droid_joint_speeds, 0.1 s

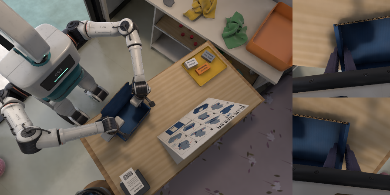R joints 116 11 -122 75 -57 73 55, 525 -64 42, 0 0 -100, -6 -100 0, 22. L joints 112 26 -117 79 -67 78 43, 538 159 42, 0 0 -100, -6 -100 0, 14. Torso joints 208. Base. Camera 698 -98 1113, -13 27 -95, 82 57 5

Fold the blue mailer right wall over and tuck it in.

[0.00, 0.00, 0.00, 0.01, 0.00, 0.00, 0.00, 0.93, 0.00, 0.00, 0.00, 0.01, 0.00, 0.00, 0.00, 0.89, 0.000, 0.000, 0.000, 0.00]
